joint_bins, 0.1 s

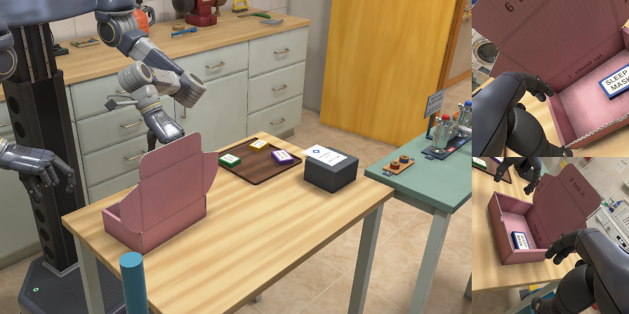R joints 82 45 -56 104 84 -87 -42, 438 -302 163, 18 19 -97, 67 70 26, 57, tips 15 10 124, 24 83 125, 6 82 125, -10 40 66, -21 39 60. L joints 9 58 -66 95 23 -97 60, 503 -19 130, -1 0 -100, -100 5 1, 79, tips 15 0 124, 24 -94 126, 7 -94 126, -10 -40 66, -22 -39 60. Torso joints 558. Base. Camera 1304 -756 741, -53 70 -48, 79 61 1

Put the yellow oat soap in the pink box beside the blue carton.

128 127 128 128 128 128 127 151 128 128 128 128 128 128 128 128 128 128 128 128 128 128 128 144 124 127 135 130 131 119 209 128 128 128 128 128 128 128 128 128 128 128 128 128 128 128 129 128 128 128
